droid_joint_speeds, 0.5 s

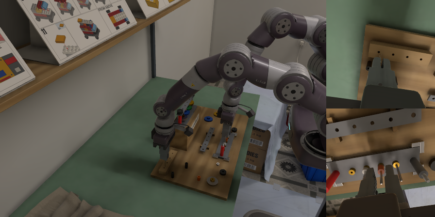R joints -30 30 35 95 0 19 28, 377 -7 76, 0 0 -100, 2 -100 0, 17. L joints 7 58 4 76 0 41 -6, 556 252 96, 1 0 -100, 2 -100 0, 2. Torso joints 747. Base. Camera 253 937 789, 34 -77 -54, -91 -40 -1

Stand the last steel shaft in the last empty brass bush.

[0.43, 0.03, -0.11, -0.12, -0.02, 0.19, -0.40, 0.74, -0.34, -0.57, 0.23, 0.71, 0.00, -0.37, 0.34, 1.00, 0.000, 0.000, 0.000, 0.000]
